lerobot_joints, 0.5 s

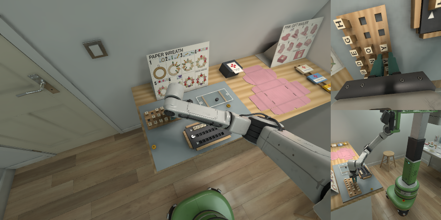R joints 55 44 -103 107 42 -94 -35, 766 32 64, 0 -1 -100, -100 0 0, 17. Torso joints 587. Base. Head -20 61. Camera 504 172 670, 46 -17 -87, -34 -94 0
{"j1.pos": 55.3, "j2.pos": 44.0, "j3.pos": -102.6, "j4.pos": 106.9, "j5.pos": 42.4, "j6.pos": -94.0, "j7.pos": -34.7, "grip.pos": 18, "t1.pos": 586.6, "forward.pos": 0.0, "left.pos": 0.0, "turn_left.pos": 0.0, "pan.pos": -20.1, "tilt.pos": 60.9}

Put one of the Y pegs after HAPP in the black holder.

{"j1.pos": 67.6, "j2.pos": 50.1, "j3.pos": -105.4, "j4.pos": 121.6, "j5.pos": 48.2, "j6.pos": -99.7, "j7.pos": -34.0, "grip.pos": 11, "t1.pos": 586.6, "forward.pos": 0.0, "left.pos": 0.0, "turn_left.pos": 0.0, "pan.pos": -19.9, "tilt.pos": 60.9}
